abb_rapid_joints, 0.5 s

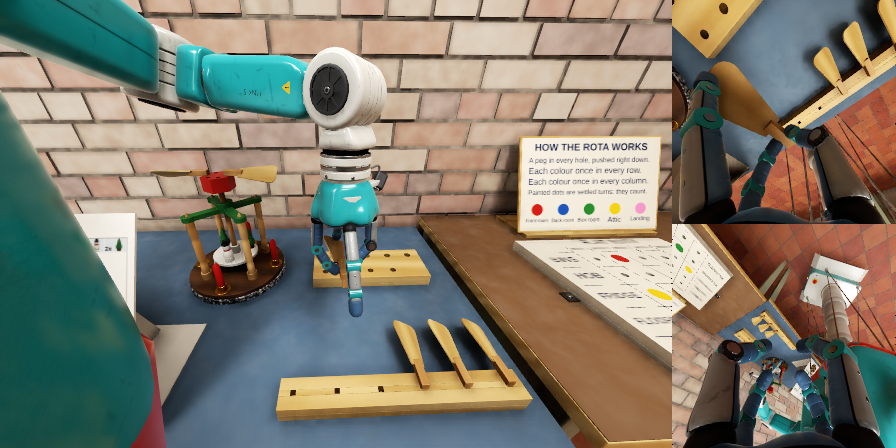R joints 81 107 -51 129 -46 79 77, 299 -299 1256, 11 40 -91, -87 48 11, 40, tips 0 -26 123, 27 0 123, 0 27 123, -27 0 123. L joints 53 64 -65 129 -104 83 37, 325 241 963, -4 -5 -100, 80 -61 0, 8, tips 0 10 124, 86 0 117, 0 -11 124, -85 0 116. Torso joints 544. Base. Head 46 28. Camera 139 65 1166, 61 64 -47, 72 -70 0
T_ROB_R: MoveAbsJ [80.6,107.5,-50.8,129.2,-45.8,78.6,76.7], vmax, fine, tool0;
T_ROB_R: g_MoveTo 39.7;
T_ROB_R: Set_thumb [0.0,-26.4,123.4];
T_ROB_R: Set_index [26.7,0.0,123.0];
T_ROB_R: Set_middle [0.0,26.7,123.0];
T_ROB_R: Set_ring [-26.8,0.0,122.9];
T_ROB_L: MoveAbsJ [53.5,64.4,-65.4,129.1,-103.9,83.3,37.1], vmax, fine, tool0;
T_ROB_L: g_MoveTo 7.9;
T_ROB_L: Set_thumb [0.0,9.9,124.1];
T_ROB_L: Set_index [85.5,0.0,116.8];
T_ROB_L: Set_middle [0.0,-11.4,123.7];
T_ROB_L: Set_ring [-85.0,0.0,116.4];
Set_torso [543.5];
Set_base [0.0,0.0,0.0];
Set_head [45.9,27.9];

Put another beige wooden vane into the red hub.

T_ROB_R: g_MoveTo 39.8;
T_ROB_R: Set_thumb [0.0,-26.5,123.4];
T_ROB_R: Set_index [27.2,0.0,122.9];
T_ROB_R: Set_middle [0.0,26.8,122.9];
T_ROB_R: Set_ring [-26.9,0.0,122.8];
T_ROB_L: MoveAbsJ [53.4,86.3,-55.8,133.7,-89.2,82.5,31.0], vmax, fine, tool0;
T_ROB_L: g_MoveTo 0.0;
T_ROB_L: Set_thumb [0.0,3.7,121.1];
T_ROB_L: Set_index [85.4,0.0,116.9];
T_ROB_L: Set_middle [0.0,-4.5,120.5];
T_ROB_L: Set_ring [-85.1,0.0,116.3];
